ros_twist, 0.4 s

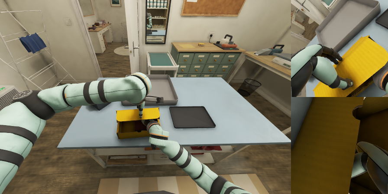R 512 -73 44, 65 -40 -65, 60 79 12, 12, tips 13 27 104, 18 50 105, 3 53 105. L 463 -15 188, -16 -1 -99, -99 -2 16, 51, tips 12 -8 104, 18 -71 105, 3 -71 105. Base. Head -5 34. Camera 162 -8 554, 73 -7 -68, -9 -100 1

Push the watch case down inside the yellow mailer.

right_twist: {linear: {x: 0.001, y: -0.010, z: 0.020}, angular: {x: 0.03, y: -0.03, z: -0.15}}
right_gripper: {position: 0.015}
right_thumb: {thumb_x: 0.000, thumb_y: 0.000, thumb_z: 0.000}
right_index: {index_x: 0.001, index_y: 0.003, index_z: -0.001}
right_middle: {middle_x: 0.000, middle_y: 0.000, middle_z: 0.000}
left_twist: {linear: {x: 0.001, y: -0.001, z: 0.000}, angular: {x: 0.00, y: 0.00, z: 0.00}}
left_gripper: {position: 0.050}
left_thumb: {thumb_x: 0.000, thumb_y: 0.000, thumb_z: 0.000}
left_index: {index_x: 0.000, index_y: 0.000, index_z: 0.000}
left_middle: {middle_x: 0.000, middle_y: 0.000, middle_z: 0.000}
cmd_vel: {linear: {x: 0.000, y: 0.000}, angular: {z: 0.000}}
head: {pan: 0.00, tilt: 0.00}
